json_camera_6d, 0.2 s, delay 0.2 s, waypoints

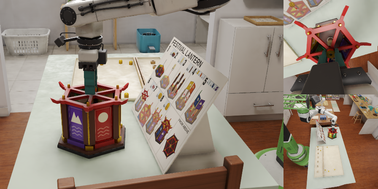R -147 -19 1021, -3 92 39, -4 39 -92, 27. Base. Camera 557, 2 -92 -39
{"arm": {"position": [-0.147, -0.019, 1.021], "rotation": [0.999, 0.043, -0.023, -0.038, 0.391, -0.919], "gripper": 0.027}, "base": [0.000, 0.000, 0.000]}

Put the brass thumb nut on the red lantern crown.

{"arm": {"position": [-0.145, -0.020, 1.022], "rotation": [0.999, 0.040, -0.020, -0.034, 0.392, -0.919], "gripper": 0.037}, "base": [0.000, 0.000, 0.000]}
